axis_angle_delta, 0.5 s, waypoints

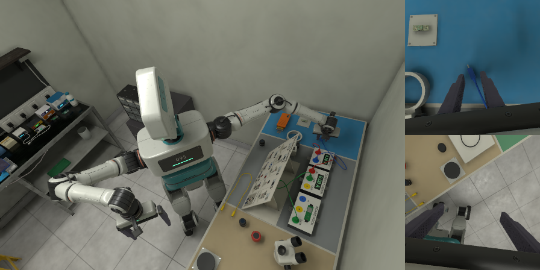R 394 -197 378, 0 0 -100, 0 -100 0, 128. L 107 844 37, -27 25 -93, 67 74 0, 36. Base. Camera 789 44 1229, -66 8 -74, 31 93 -18

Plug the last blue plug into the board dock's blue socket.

right position: 0.0 0.0 0.0
left position: -0.8 0.6 -2.0; rotation: 0.64 0.77 0.00 3.0
base: 0.0 0.0 0.0
